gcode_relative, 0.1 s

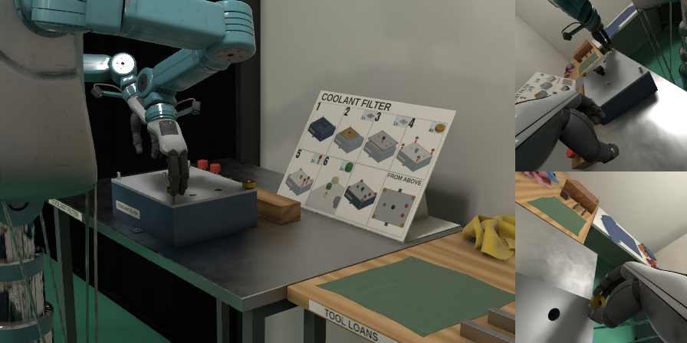R 307 -116 123, 0 0 -100, -35 -94 0, 21, tips 15 29 124, 23 63 124, 6 66 125. L 439 228 123, 0 0 -100, -16 99 0, 50, tips 15 -14 124, 22 -79 125, 4 -79 125. Base. Camera -445 -1349 511, 60 76 -24, 79 -62 0

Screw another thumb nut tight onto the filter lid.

T1 G91 G1 X0.0 Y0.0 Z0.0 A0.0 B0.0 C0.0 S5.6
T2 G91 G1 X0.0 Y0.0 Z0.0 A0.0 B0.0 C0.0 S50.2
